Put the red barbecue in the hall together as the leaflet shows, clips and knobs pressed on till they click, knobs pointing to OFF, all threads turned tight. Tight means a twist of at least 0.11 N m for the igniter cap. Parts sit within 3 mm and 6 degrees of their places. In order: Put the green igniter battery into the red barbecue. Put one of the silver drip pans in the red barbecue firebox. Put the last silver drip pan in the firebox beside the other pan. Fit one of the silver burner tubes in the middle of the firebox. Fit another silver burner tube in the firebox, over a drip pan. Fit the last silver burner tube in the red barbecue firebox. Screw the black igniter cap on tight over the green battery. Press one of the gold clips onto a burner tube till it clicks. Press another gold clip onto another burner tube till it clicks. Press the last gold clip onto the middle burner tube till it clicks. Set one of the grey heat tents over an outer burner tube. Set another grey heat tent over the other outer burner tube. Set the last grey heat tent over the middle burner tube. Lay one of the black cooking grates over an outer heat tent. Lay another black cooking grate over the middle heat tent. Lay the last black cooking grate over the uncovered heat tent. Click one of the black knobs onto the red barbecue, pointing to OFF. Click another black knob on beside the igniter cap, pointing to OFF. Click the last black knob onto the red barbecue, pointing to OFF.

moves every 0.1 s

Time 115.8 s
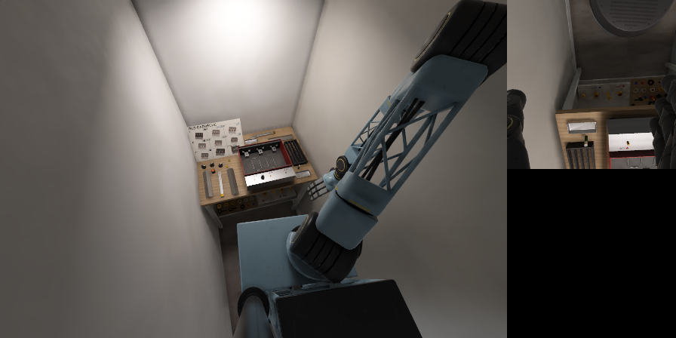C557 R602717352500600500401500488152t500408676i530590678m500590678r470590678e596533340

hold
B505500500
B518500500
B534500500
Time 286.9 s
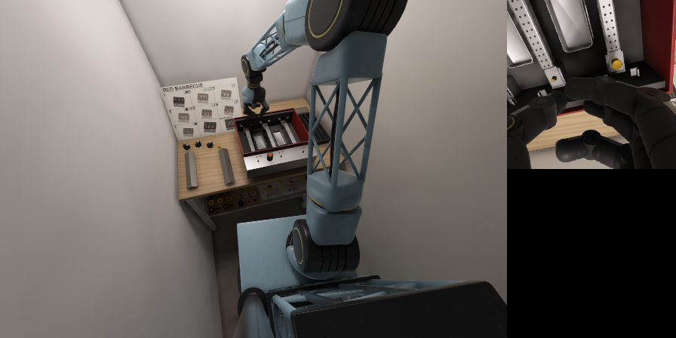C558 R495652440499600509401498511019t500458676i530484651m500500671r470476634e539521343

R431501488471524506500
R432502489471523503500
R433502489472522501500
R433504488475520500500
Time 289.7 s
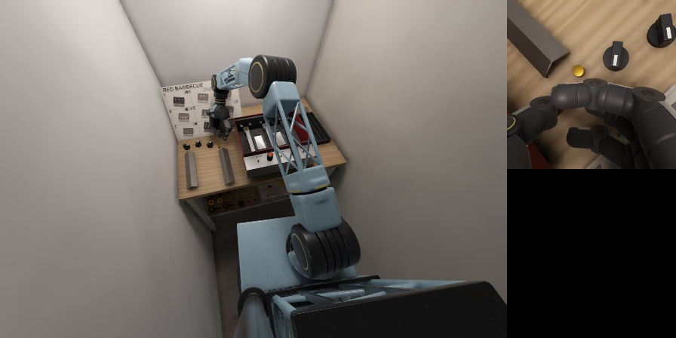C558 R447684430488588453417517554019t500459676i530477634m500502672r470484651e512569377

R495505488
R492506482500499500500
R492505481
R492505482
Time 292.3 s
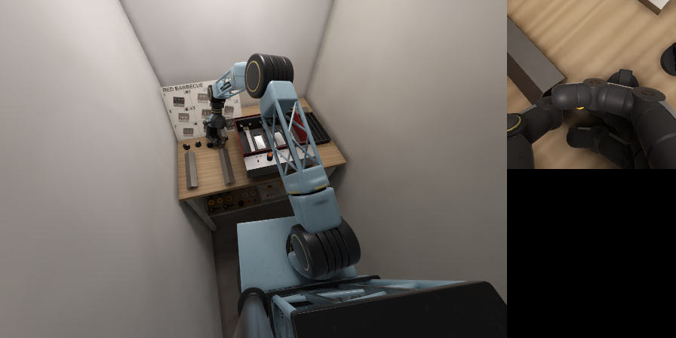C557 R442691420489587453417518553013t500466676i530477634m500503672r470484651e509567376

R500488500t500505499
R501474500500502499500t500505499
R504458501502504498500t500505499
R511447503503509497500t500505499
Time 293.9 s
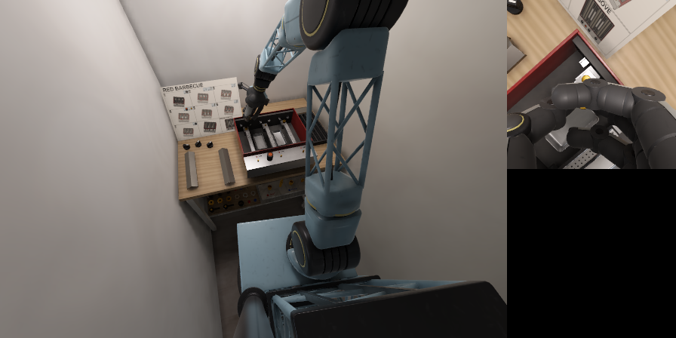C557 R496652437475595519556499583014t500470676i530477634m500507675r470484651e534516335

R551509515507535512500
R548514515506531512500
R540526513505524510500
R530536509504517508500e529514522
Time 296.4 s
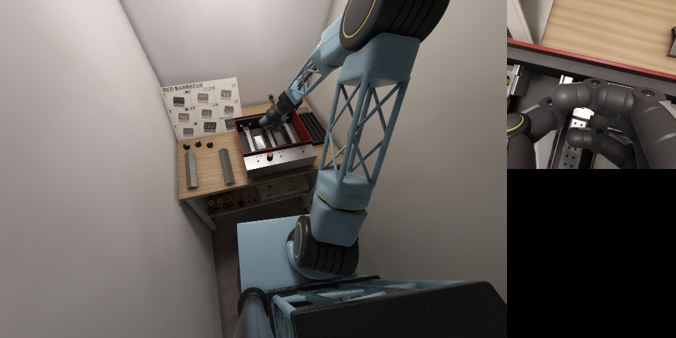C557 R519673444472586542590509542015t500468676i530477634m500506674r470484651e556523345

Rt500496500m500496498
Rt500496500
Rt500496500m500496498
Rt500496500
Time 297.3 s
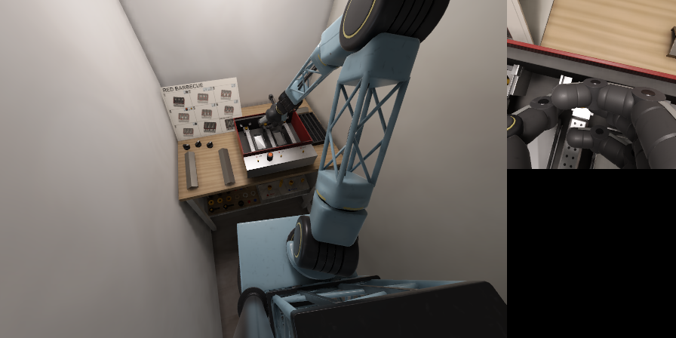C558 R519673444472586542590509542023t500459676i530477634m500505673r470484651e556523345

R500499500m500493497
R502495500499502501500m500491496
R506492501499503502500t500499500m500489496
R512493503498506503500m500492497
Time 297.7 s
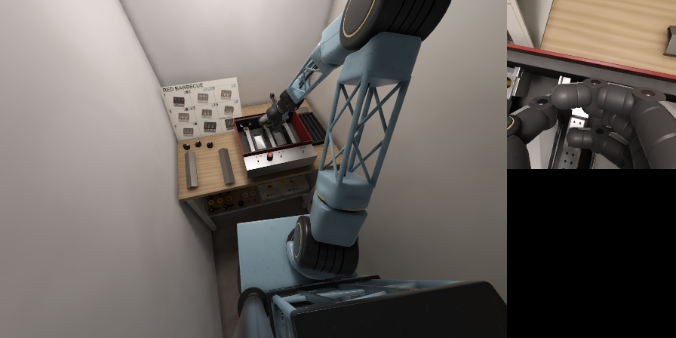C557 R521671445472586542591511540016t500457676i530477634m500497670r470484651e555522344

R518498505496509504500m500497499
R519500506495510504500m500504502
R517501505496509503500m500507503
R511502503498505502500
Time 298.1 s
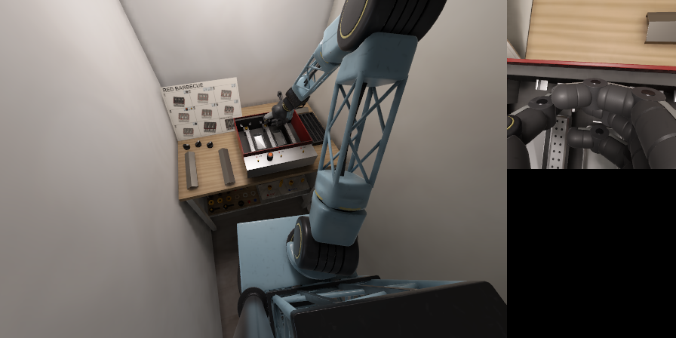C557 R528671447472587541595518527019t500457676i530477634m500499671r470484651e554522344

R504503501499502501500
R501504500
R499504499
R500504499
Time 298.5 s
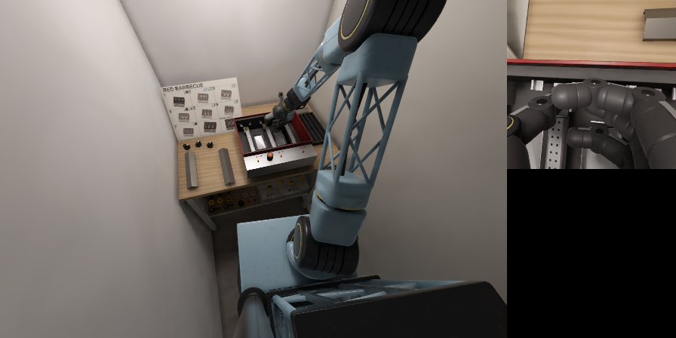C557 R528672447472587541595518526021t500457676i530477634m500501672r470484651e554523345

R500505500t500501499
Rt500503499
Rt500505499
Rt500506499
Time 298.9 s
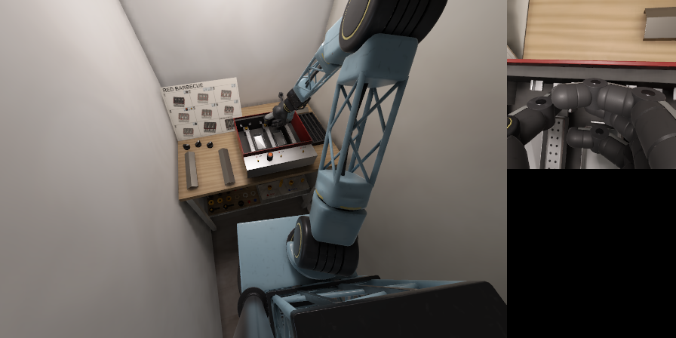C557 R528672447471587541595519526021t500456675i530477634m500501672r470484651e555523345

Rt500507499
Rt500508500
Rt500508500
Rt500508501
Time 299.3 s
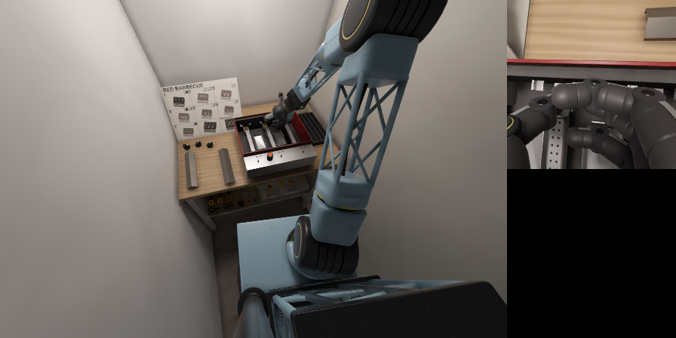C557 R528672447471587540595519526019t500458676i530477634m500501672r470484651e555523345

hold
Rt500506501
R501505500t500505500
R501506500t500503499
Rt500502498
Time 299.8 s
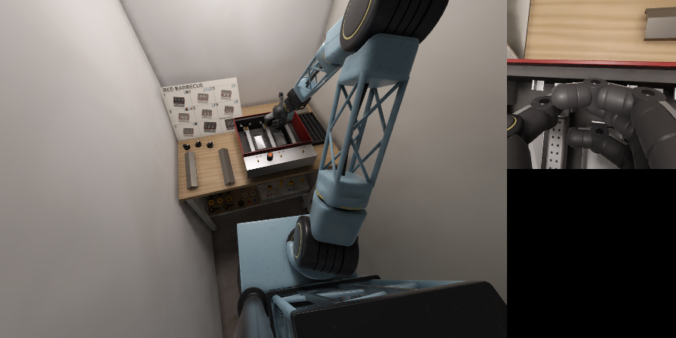C557 R528672447471587540595520526019t500459677i530477634m500501672r470484651e556523345

Rt500500497
Rt500500497
hold
R500500499t500502500
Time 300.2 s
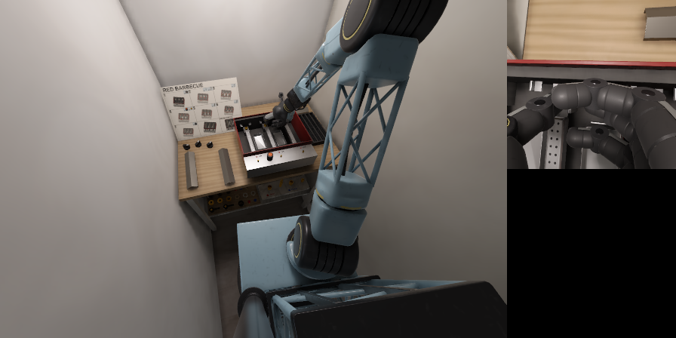C557 R528673447471587541595520525022t500456674i530477634m500501672r470484651e556524345

R500492499t500504502
R497478498t500505503
R492462495t500501502
R482456488498499499500t500499501
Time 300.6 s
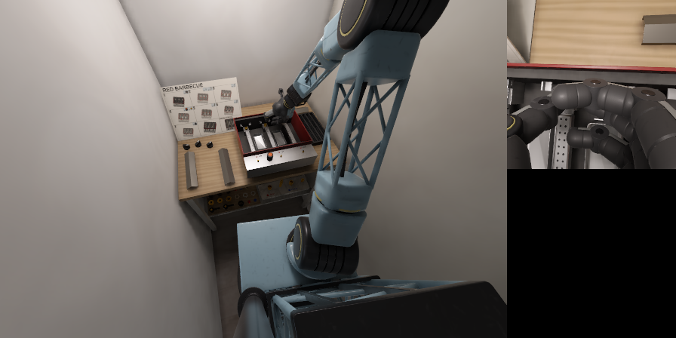C558 R527664446472587541595519526018t500460676i530477634m500501672r470484651e551519340

R467463478496499498500t500497500
R454475471495499498500
R447488467495499498500
R447495465494499498500e473492480
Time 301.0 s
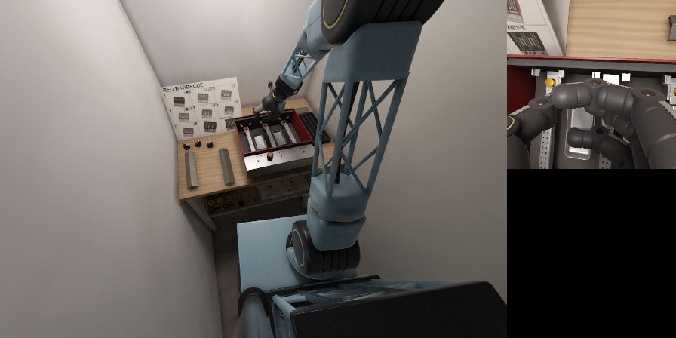C557 R511653435473589536595518526020t500457676i530477634m500501672r470484651e537511327

R446500465493499498500e482494485
R446499465492499498500e484496488
R446500465492498498500
R445500466492498498500
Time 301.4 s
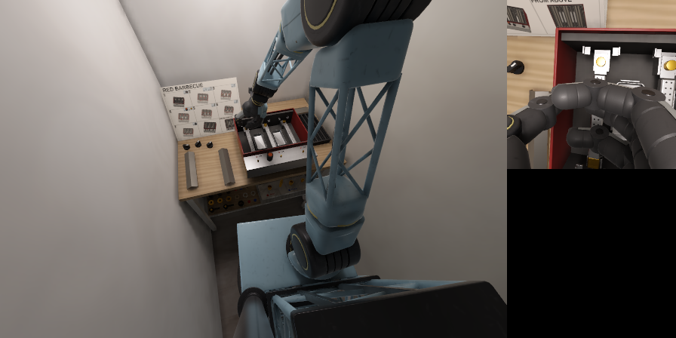C558 R488653420475593526595518526021t500457676i530477634m500501672r470484651e528509321

R444500465491498498500
R445500465491498498500
R444500464492498498500
R444501464492498498500
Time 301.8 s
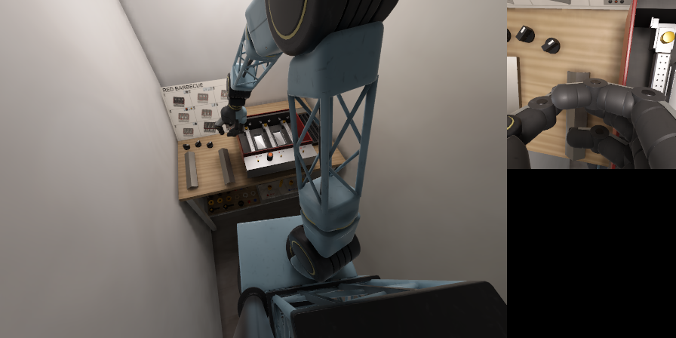C558 R468653407477596516595518526021t500457676i530477634m500501672r470484651e517510317

R444504464492499498500
R444508465492499498500
R445514465493498499500
R447521466493498499500
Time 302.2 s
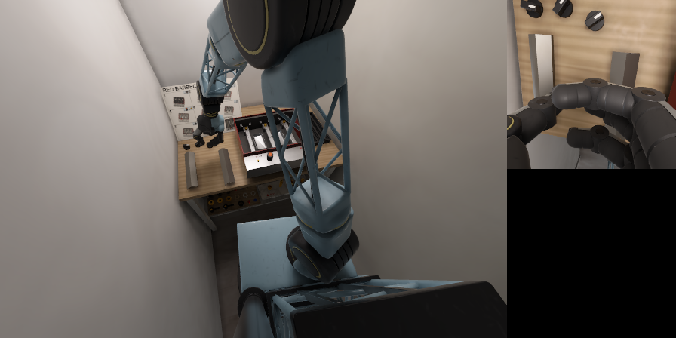C557 R442656391480598504595518526021t500457676i530477634m500501672r470484651e506513316

R452532469494499499500
R458541473496499499500
R470548480497499500500
R482548488
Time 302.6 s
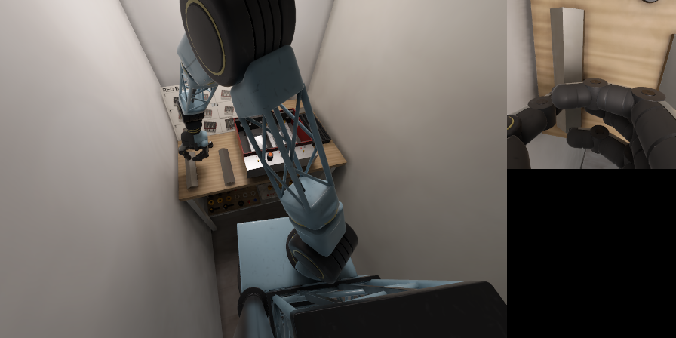C558 R426669380482598497595518526021t500457676i530477634m500501672r470484651e492521321

R492540495499500501500
R498527498
R501513500
hold
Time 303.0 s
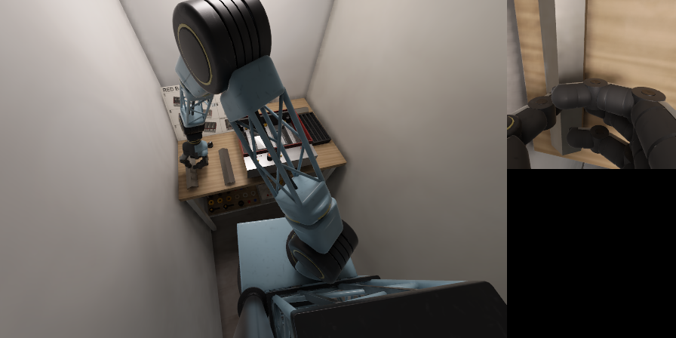C558 R423684378482598495595519526021t500457676i530477634m500501672r470484651e486528327

R500500500
hold
Rt500488499i500504507m500494495r500505506
Rt500478499i500508510
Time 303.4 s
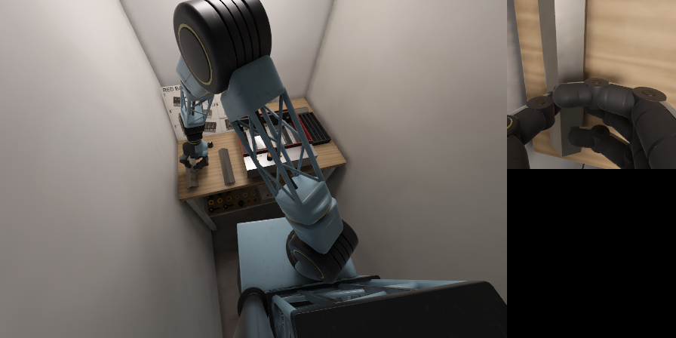C558 R423684378481598496595519526023t500452676i530478638m500498670r470486654e487528327

Rt500485501i500507509m500494495r500505506
Rt500490501i500505507m500496495r500504505
Rt500494502i500503506m500497496r500503505
Rt500494501i500502505r500503504
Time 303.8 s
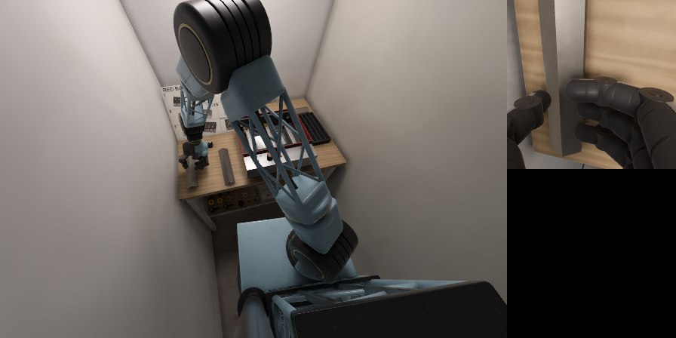C557 R423684378481598496595519526032t500437677i530485648m500493664r470491661e487528327

Rt500493501i500502505r500502503
Rt500493501i500502505
Rt500493500i500502505
Rt500493500i500502505
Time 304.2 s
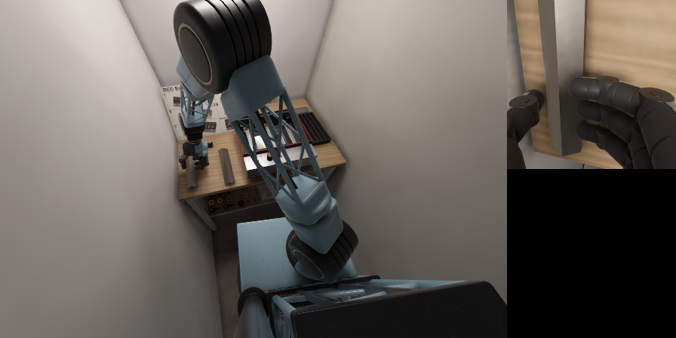C557 R423684378481598496595519526040t500429678i530487654m500493664r470492663e487528327

Rt500492500i500502505
Rt500493500i500502504
Rt500493499i500502504
Rt500492499i500503504
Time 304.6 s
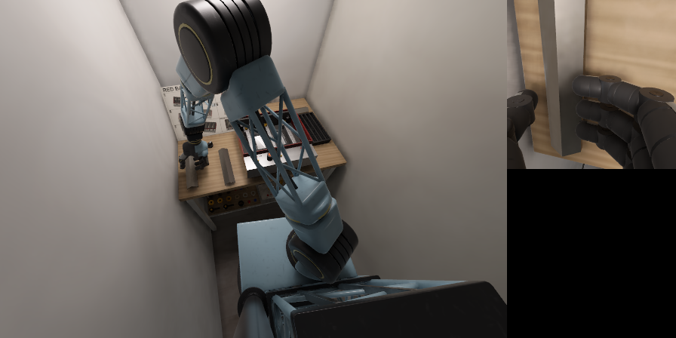C557 R423684378481598496595519526049t500421678i530490659m500493664r470492663e487528327

Rt500493499i500503504
Rt500493499i500502504
Rt500493498
Rt500493498
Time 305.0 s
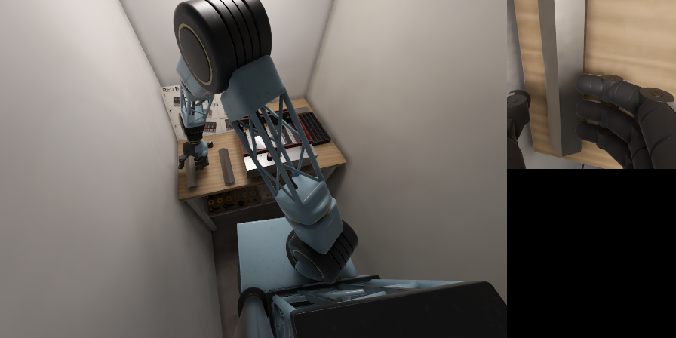C557 R423684378481598496595519526056t500413676i530493664m500493664r470492663e487528327

hold
hold
R500507500t500498499
R500515500
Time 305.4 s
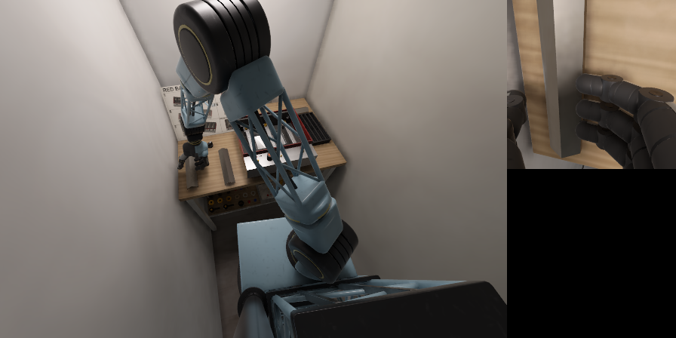C557 R423686378481598496595519526061t500408675i530492664m500493663r470492663e486528328

R500521500t500499500
R500520500
R501515500
R501511500
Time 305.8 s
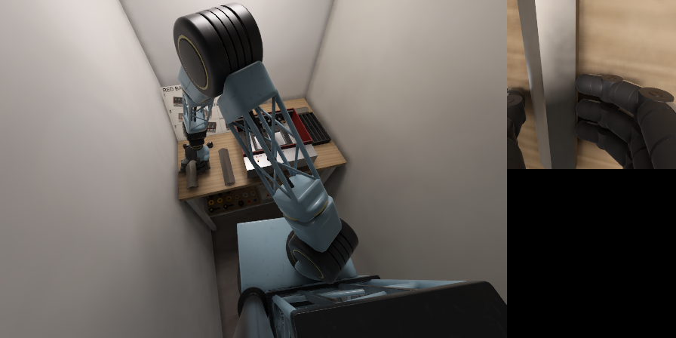C558 R423694378482598495595519526062t500407675i530492664m500493664r470492663e484532331

R500506500
R500502500
Ri500502500m500500501r500501501
Ri500502501r500501502
Rt500504500
Rt500505500i500497496m500496496r500496496
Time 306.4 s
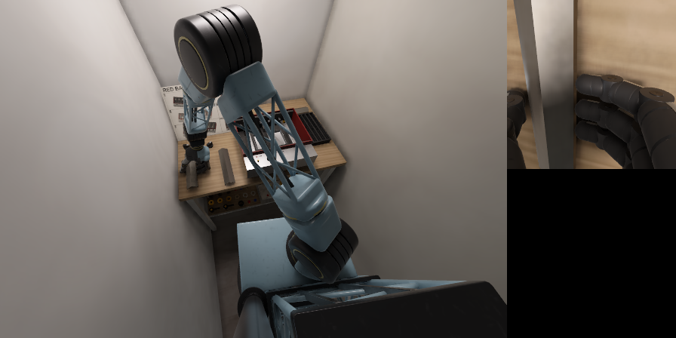C557 R423694378481598496595519526060t500408675i530492663m500492663r470492663e483533332

Rt500506500i500495495
Rt500508501i500495495m500496496
Rt500509501i500498498m500499497r500498497
Rt500511501i500499500r500499498
Rt500512502i500500501
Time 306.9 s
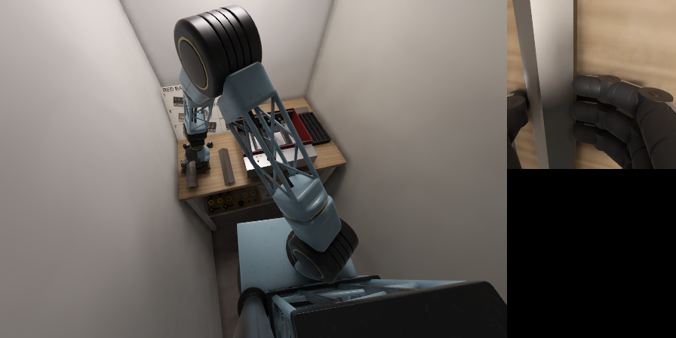C558 R422695378481598496595519526051t500415674i530490659m500490659r470490659e483533332

Rt500516502
Rt500520503m500498500
Rt500524504r500497499
Rt500526504i500496498m500495500r500495498
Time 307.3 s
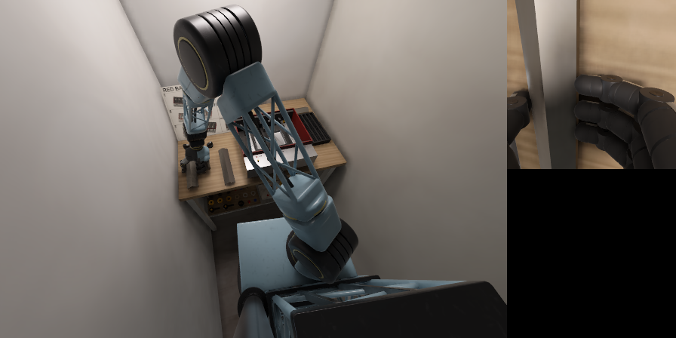C557 R422694378481598496595519526050t500418674i530492661m500492661r470492661e483533332

R501501500499500500500
hold
hold
R501494500
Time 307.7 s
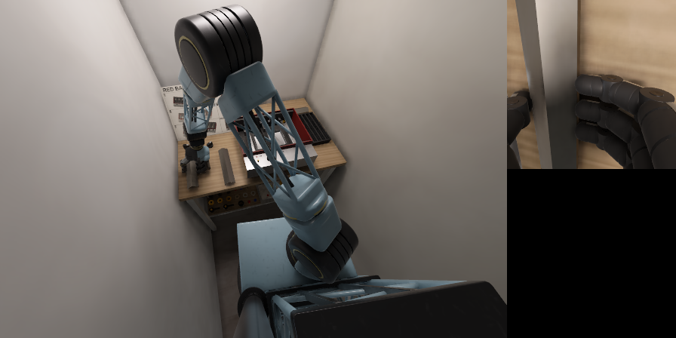C557 R422694378481598495595519526050t500418674i530492662m500492662r470492662e484533333

R502483500
R503465502
R508451504t500517502i500494495m500496496r500494495
R517443509t500522502i500492493m500494495r500491493e530470480
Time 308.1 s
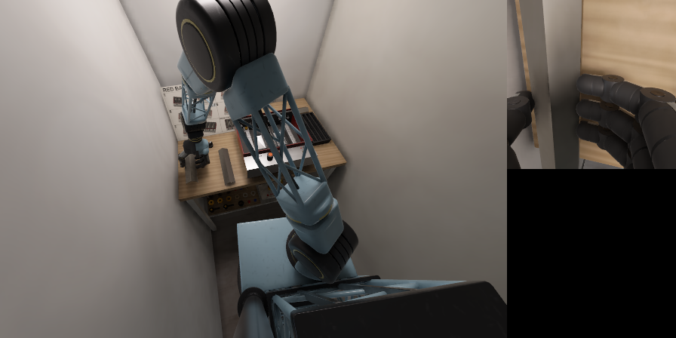C557 R425679379481598495595519526049t500421674i530494663m500493664r470493663e488526327

R527443513t500526503i500490493m500493494
R539450520t500526503i500491493m500490493
R548461523
R556472527499501500500
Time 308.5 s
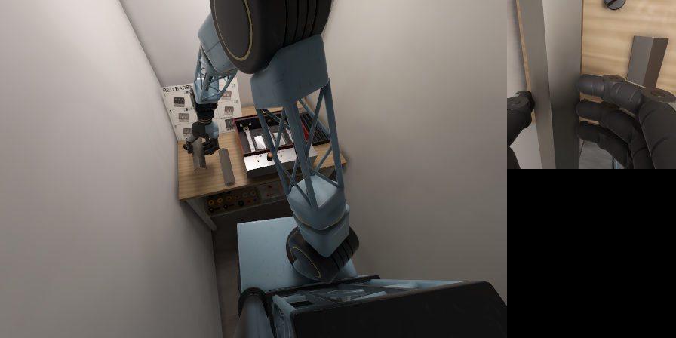C557 R441660387481598496595519526049t500421674i530494663m500493664r470493663e503516320

R559481529
R561488530500501500500
R561494529
R562497529500501500500
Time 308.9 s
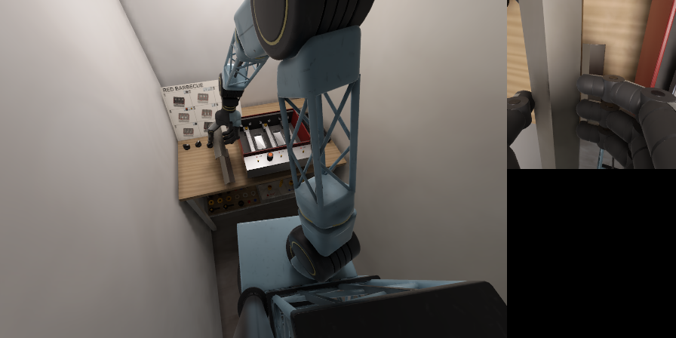C557 R466656399481598496595520525049t500421674i530494663m500493664r470493663e514512322

R562499530
R562500530
R561500529
R557502527500501499500
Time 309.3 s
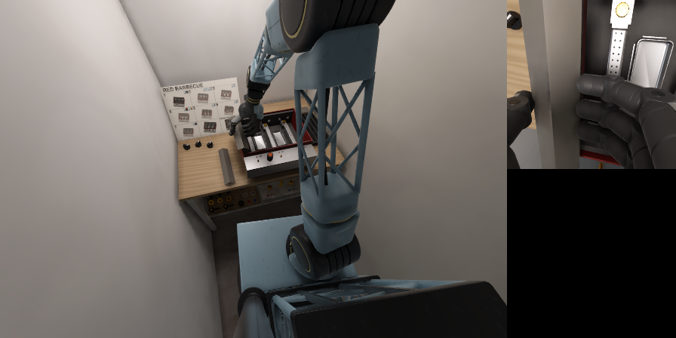C558 R492656411481598496595520525049t500421674i530494663m500493664r470493663e523513327

R550504524
R534510517
R518514509500500500500
R506511503
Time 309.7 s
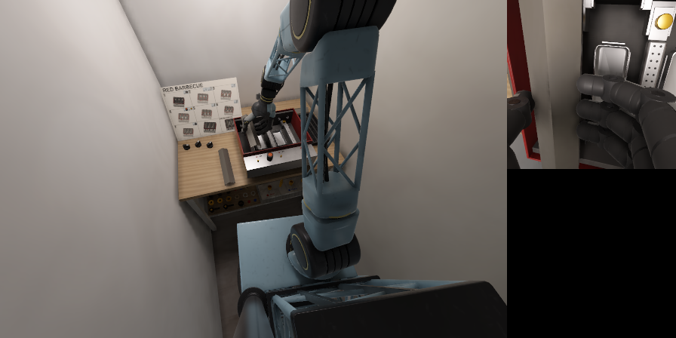C558 R504661417481598495595519524049t500421674i530494663m500493664r470493663e528516333

hold
hold
hold
hold
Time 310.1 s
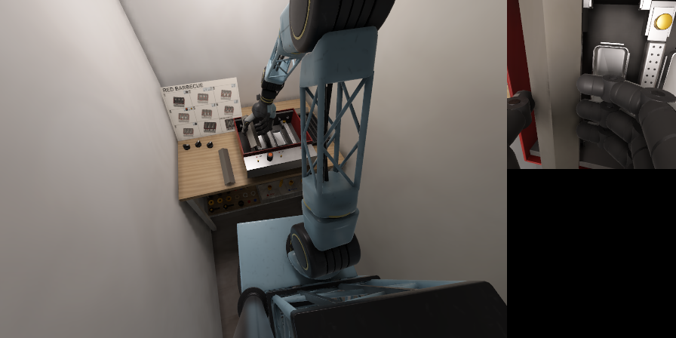C558 R504661417482598496595519524049t500421674i530494663m500493664r470493663e528516334

R498500499501500497500
R496500499502500494500
R494500498503500492500
R496501498503500492500
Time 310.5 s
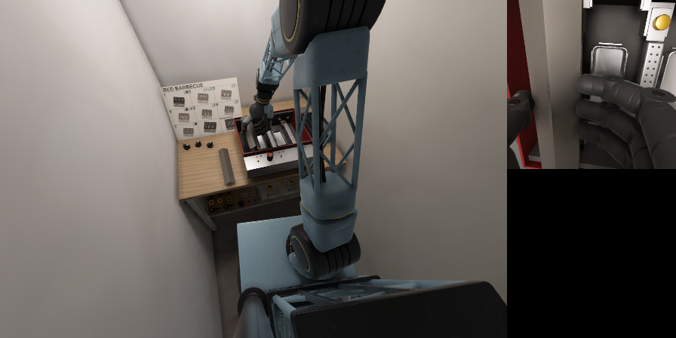C558 R503661417490599499596510524049t500421674i530494663m500493664r470493663e524516332

R498502499502500495500
R500504500
R500505500
R500506499
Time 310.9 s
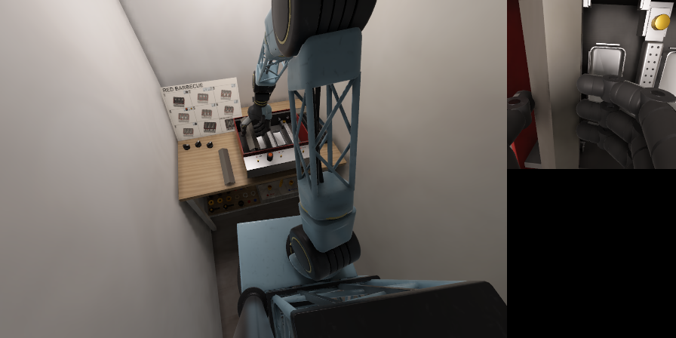C558 R503663417493600500597507524049t500421674i530494663m500493664r470493663e521516332

R500505499500500500500
R500505500
R500505500
R500505500
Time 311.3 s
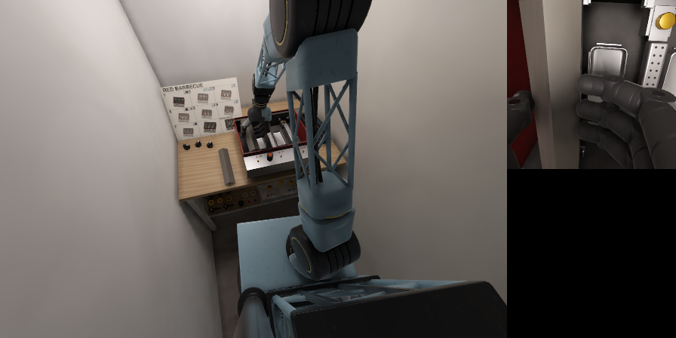C558 R503666416493600500597507524049t500421674i530494663m500493664r470493663e520517333

R500505500
R500505500
R500505500
R501505500
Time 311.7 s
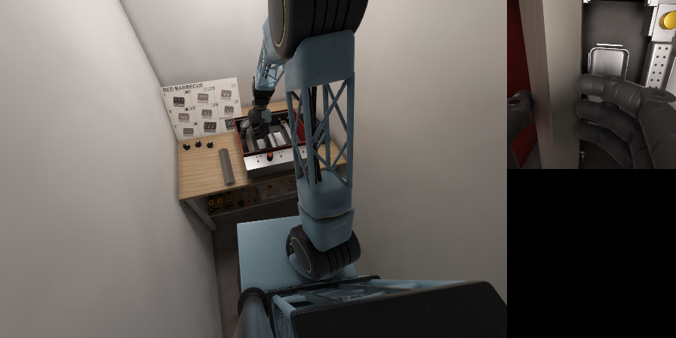C558 R503668416493600500597507524049t500421674i530494663m500493664r470493663e520518335

R501506500
R500506500
R500505500
R500504500
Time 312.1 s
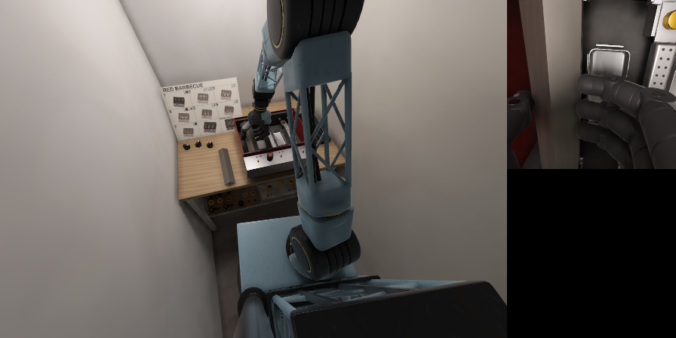C558 R503671417493600500597507524049t500421674i530494663m500493664r470493663e520520336

R500504500
R500503500
R500499500
hold
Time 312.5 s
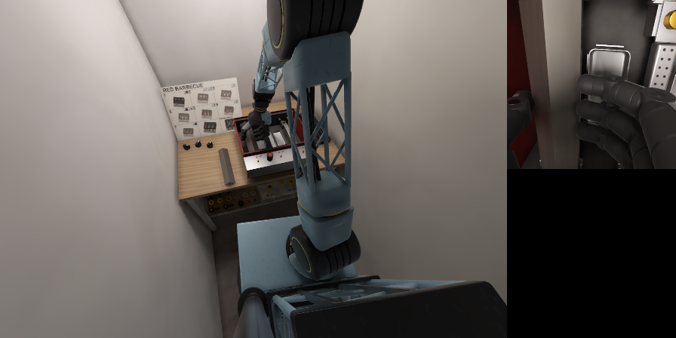C558 R503671417493600500597507524049t500421674i530493663m500493663r470493663e520520337

hold
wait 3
Rt500496500i500501503m500502503r500501503
Ri500499502r500500502
Rt500497501r500499502
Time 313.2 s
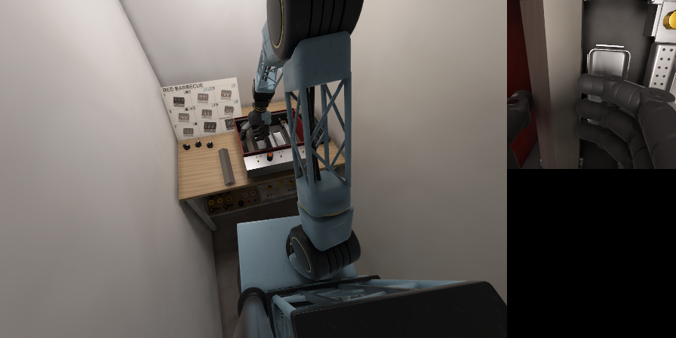C557 R503671417493600500597507524052t500418674i530493664m500494665r470493664e520520337

Rt500497501i500500502m500501503r500499502
Rt500495500i500501503m500500501r500500503
Rt500493499i500503503m500499499r500501502
Rt500492498i500503501r500502501
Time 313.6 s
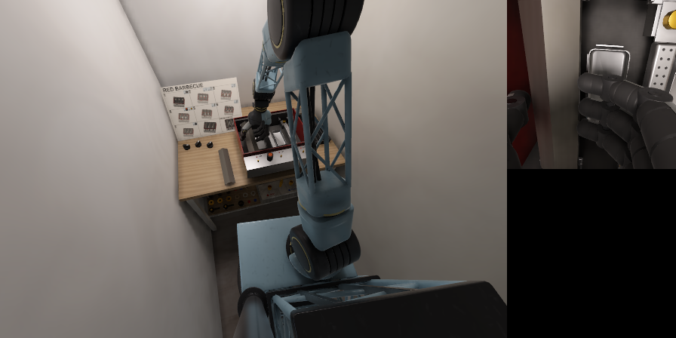C557 R503671417493600500597507524058t500413674i530494667m500495667r470494667e520520337

Ri500502499r500503498
R500501499t500497499i500500498r500504499
Rt500493497i500499498r500501498
Rt500489495r500499500
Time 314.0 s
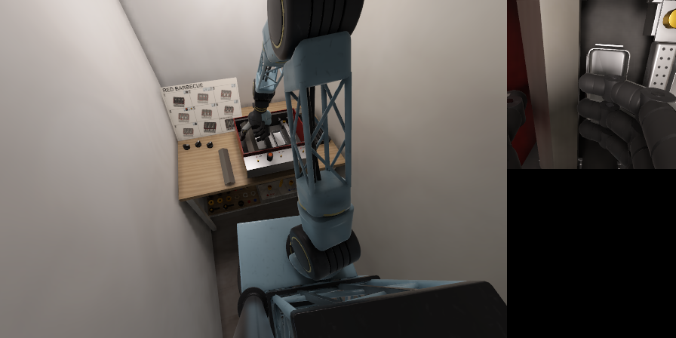C558 R503672416493600500597507524061t500410674i530495666m500494666r470497666e520520337

R499500500t500487494i500499500r500498500
R498498500t500485493r500498500
R497489500t500484492
R497478500t500484492
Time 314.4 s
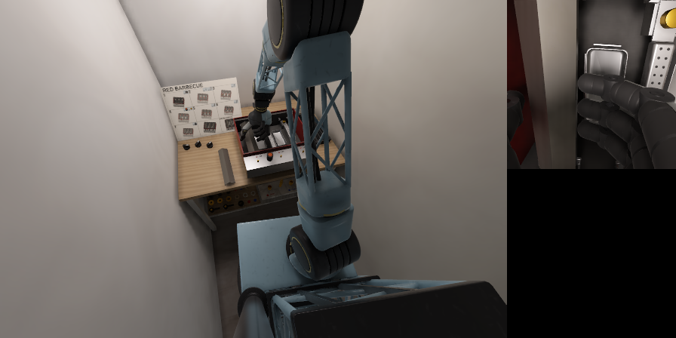C558 R503670416494600500597506524063t500407673i530494666m500494666r470495665e520519336

R497462499t500483491
R499453502499499500500
R508458516499493500500
R522472533499487500500t500498499
